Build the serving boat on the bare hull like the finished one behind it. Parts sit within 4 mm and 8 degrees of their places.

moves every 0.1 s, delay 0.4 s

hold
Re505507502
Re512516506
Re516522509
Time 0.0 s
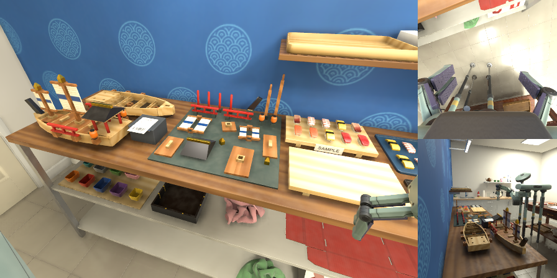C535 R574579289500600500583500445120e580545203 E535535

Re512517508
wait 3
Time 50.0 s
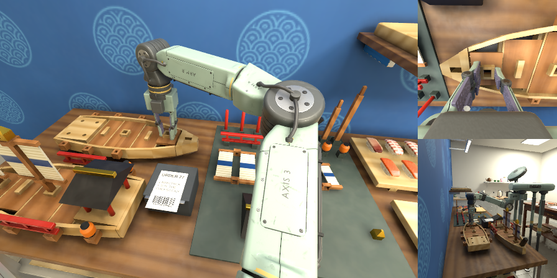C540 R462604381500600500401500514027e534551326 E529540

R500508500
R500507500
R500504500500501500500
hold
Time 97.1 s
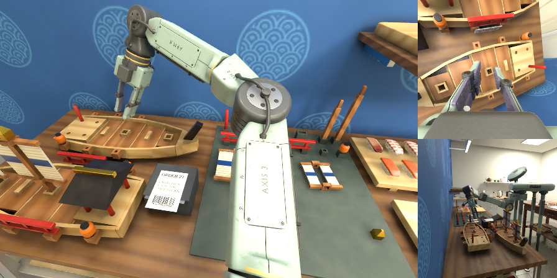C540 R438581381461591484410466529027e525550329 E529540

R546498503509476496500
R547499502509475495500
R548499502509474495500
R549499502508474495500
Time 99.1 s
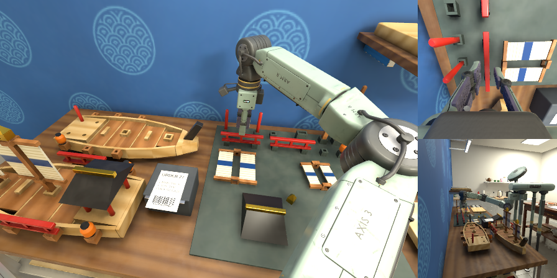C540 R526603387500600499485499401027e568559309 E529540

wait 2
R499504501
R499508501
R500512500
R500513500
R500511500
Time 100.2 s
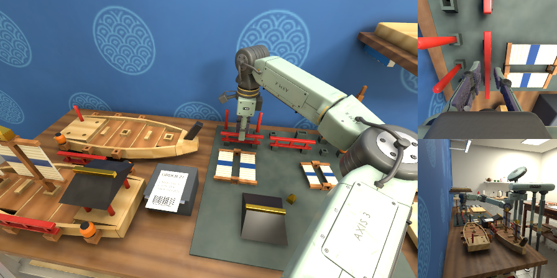C540 R525610387500600500486500401027e569562309 E529540

hold
hold
hold
hold
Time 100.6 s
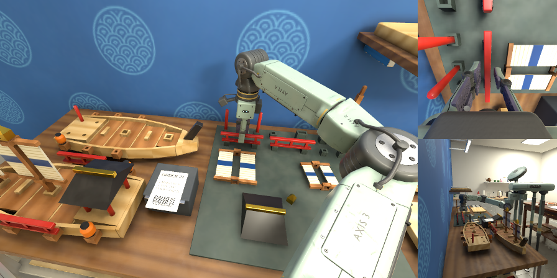C540 R525610387500600500486500401027e569562309 E529540

hold
hold
hold
hold
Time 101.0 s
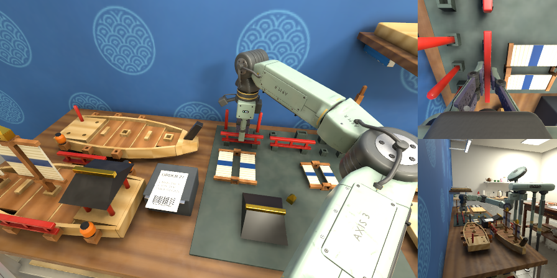C540 R525610387500600500486500401011e569562309 E529540

hold
R500492500
R500483500
R498474500
R494468500
R483460501
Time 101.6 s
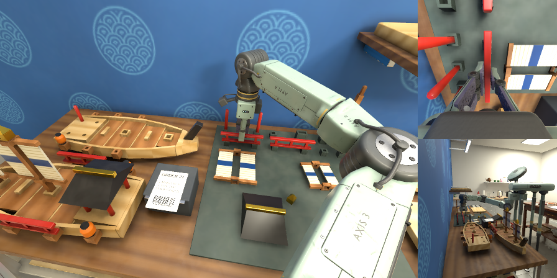C540 R525610387500600500486500401010e569561309 E529540

R471455501
R459456500
R452461498
R447467495
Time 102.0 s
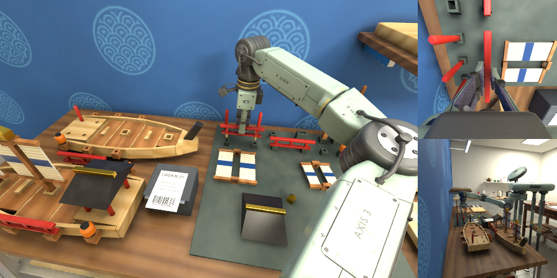C540 R523598387500600500486500401010e565555310 E529540

R445473492
R442479488
R442486485
R439493483
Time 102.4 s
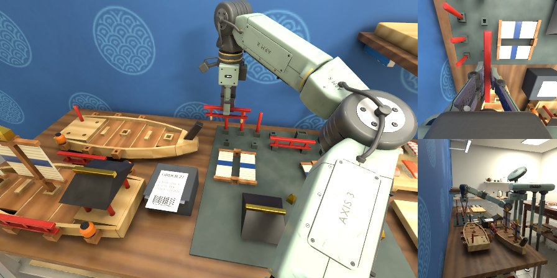C540 R505580386500600500486500401010e552545316 E529540

R440500482500500500500
R439505481
R438509482
R440512484
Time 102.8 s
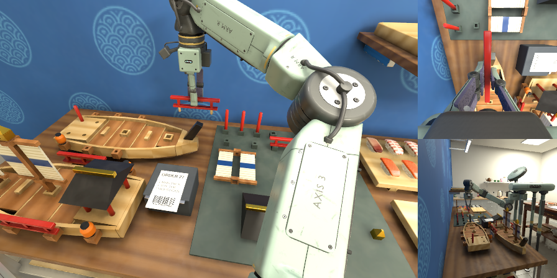C540 R480572380500600500486500401010e538540320 E529540

R439515485
R440516487
R439518488
R443521492
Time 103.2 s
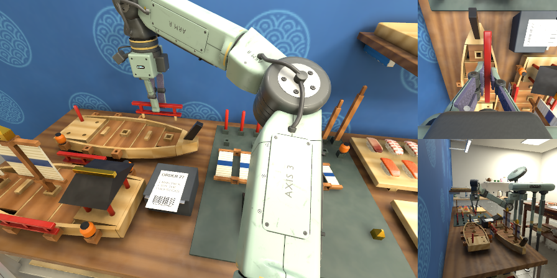C540 R453574372501600500486500401010e523540325 E529540

R447523494
R462524497
R477523499
R490519501
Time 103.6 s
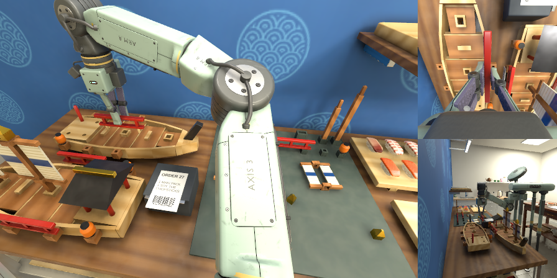C540 R427582366501600499486499401010e503544327 E529540

R496515500
R499509500
hold
hold
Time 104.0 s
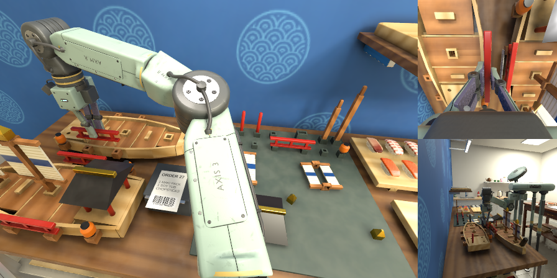C540 R413592364501600500486500401010e493548328 E529540

hold
hold
hold
R500501501
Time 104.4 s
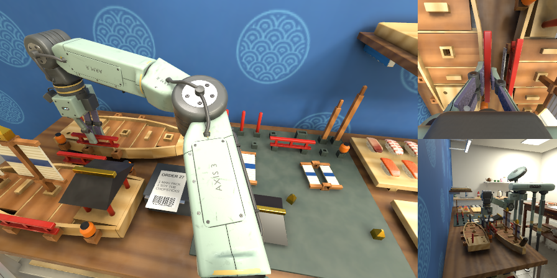C540 R412595364500600500486500401010e494549329 E529540

R500502501
R500504501501500500500
R500505500
R500509500
R500512500
R500511500
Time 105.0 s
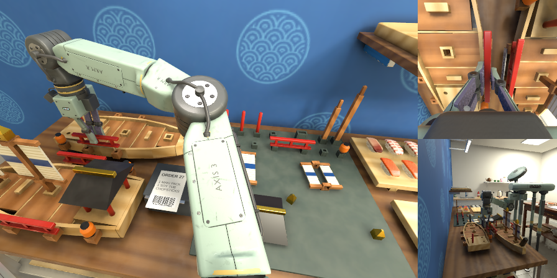C540 R412596364500600500486500401010e494550329 E529540

R500508500
R500504500
hold
hold
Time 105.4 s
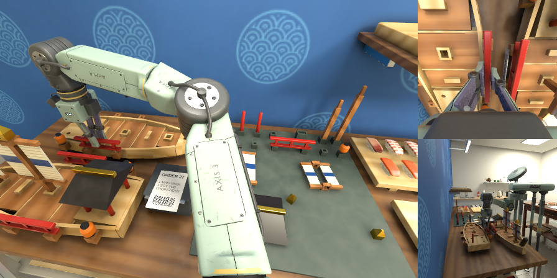C540 R412600364500600501486501401010e495551330 E529540

R500500500500500500512
hold
hold
hold
hold
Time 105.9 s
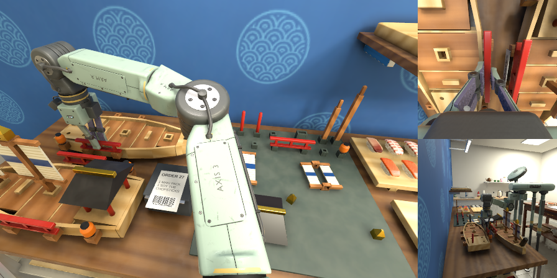C540 R412601364500600501486501401010e495552330 E529540

hold
R500496500
R500489500
R501481500500500500507
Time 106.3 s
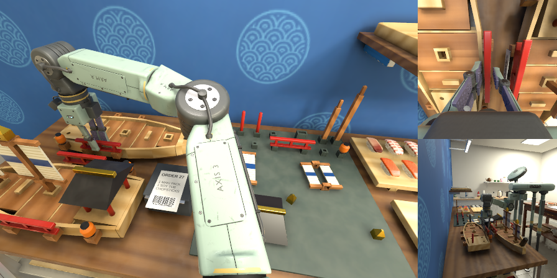C540 R412601364500600501486501401023e495552330 E529540

R504475500
R513473502
R527476505
R541482507
R553487509
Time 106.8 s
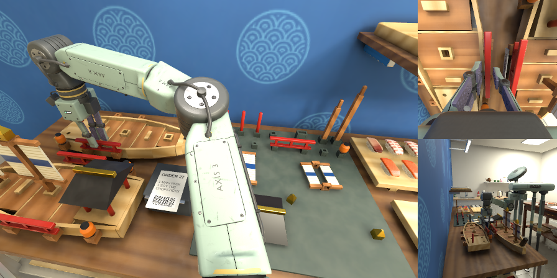C540 R413595364500600501486501401024e495549329 E529540

R561490511
R562493512
R561495512
R562495512499500499500
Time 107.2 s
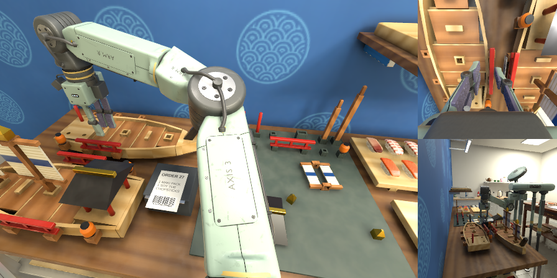C540 R426585367500600501486501401030e509544328 E529540

R562495511
R563496511
R563496511
R563496511
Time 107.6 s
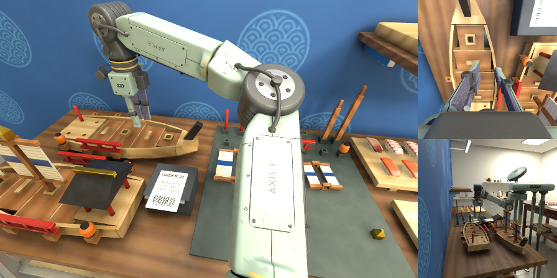C540 R453582372500600501486501401030e530543324 E529540

R562497511
R561497510
R564498510
R564498510
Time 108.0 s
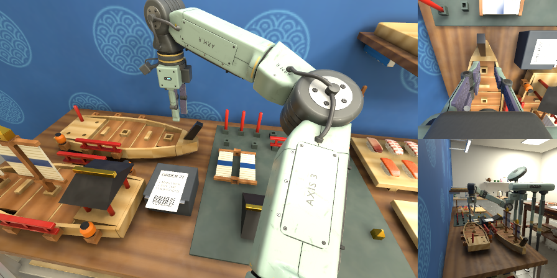C540 R481580378500600501486501401030e547544318 E529540

R562498510499500496500
R562499509499500492500
R563499509498500488500
R565499509498500485500
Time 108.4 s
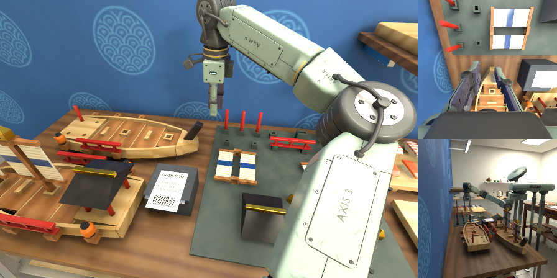C540 R508579383500600500486500401030e558546311 E529540

R564499509498500484500
R564498508498500483500
R565497508498500483500
R564497509498500483500
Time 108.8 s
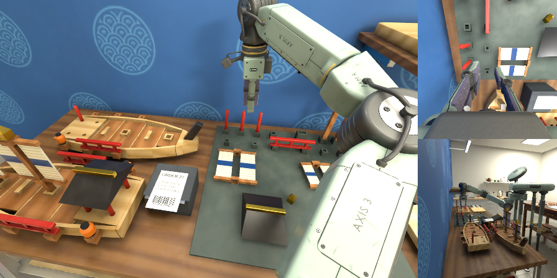C540 R536579387512599498486500401030e561544308 E529540

R562498509498500484500
R562499508498500484500
R555502506498500486500
R542507504499500490500
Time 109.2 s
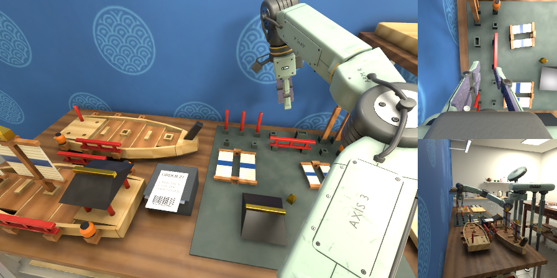C540 R564578391535594495485500401030e560543309 E529540

R528511503500499493500
R517511501
R509508501
hold
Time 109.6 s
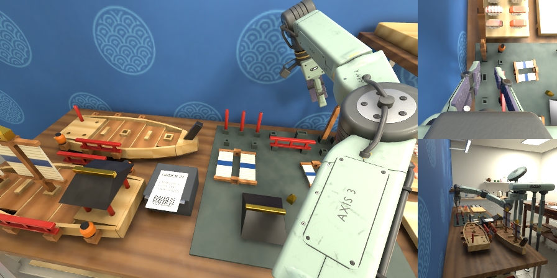C540 R589578394553584491485499401030e559545311 E529540

hold
hold
hold
hold
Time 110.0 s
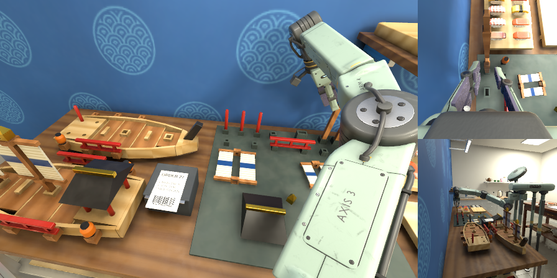C540 R596582394556582492486500401030e560547310 E529540

R502505499
R506509499
R510514499500501500500
R511517498
R511517498
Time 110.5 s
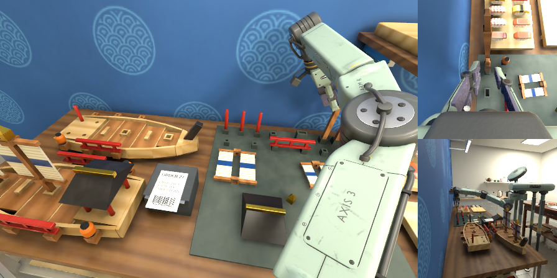C540 R596582394557582492486500401030e561547310 E529540

R510515498
R507511499
R504507500
R502502500
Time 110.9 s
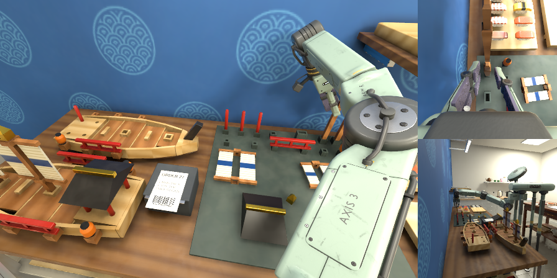C540 R600589394557582492485500401030e564550309 E529540

hold
hold
R499500500500500500470
hold
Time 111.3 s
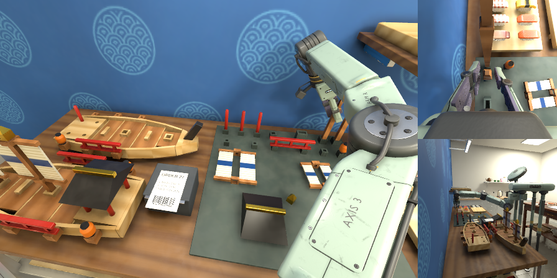C540 R603593393556582492485500401030e565551309 E529540

hold
hold
hold
hold
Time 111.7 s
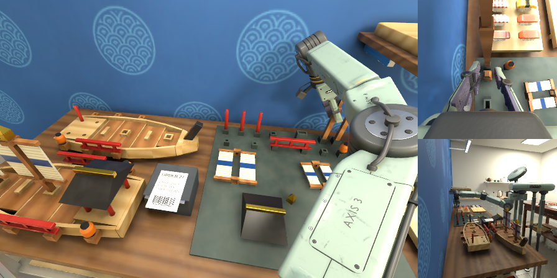C540 R603593393557582492485500401025e565551308 E529540

hold
hold
R500492500
R500483500
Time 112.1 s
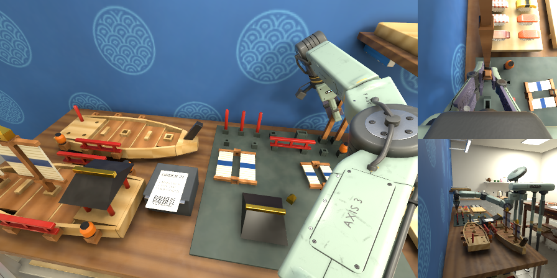C540 R603593393557582492485500401013e565551308 E529540

R499475500
R496470501501499500500
R486467503502496502500
R473468505502492504500
